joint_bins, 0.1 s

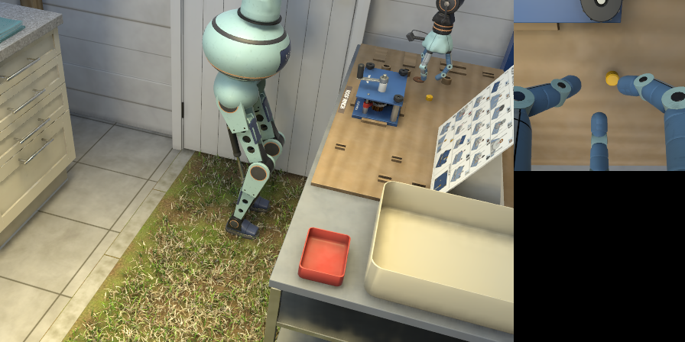R joints 13 48 69 1 58 -74, 605 -146 954, 0 0 -100, 51 86 -1, 41, tips 0 -29 147, 25 14 146, -25 14 147. Torso joints 310. Base. Camera 460 -1946 1755, -18 79 -59, 96 27 8

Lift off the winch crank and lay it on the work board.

134 120 137 129 127 121 74 128 128 128 128 128 128 128 128 128 128 128 128 128
